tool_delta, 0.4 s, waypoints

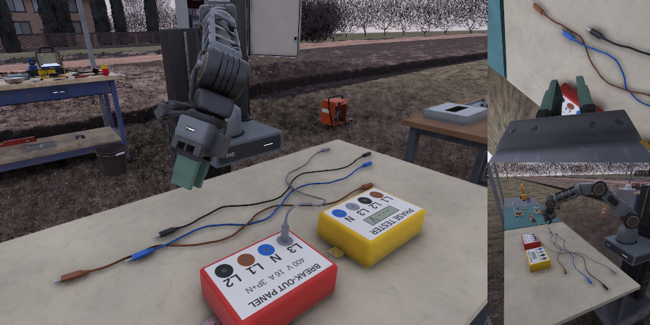R -103 229 452, -35 89 -28, 28 39 88, 27. Base. Camera 1231, -1 40 91, 100 3 0

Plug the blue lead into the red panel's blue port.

R554481546510526456500 B500500500
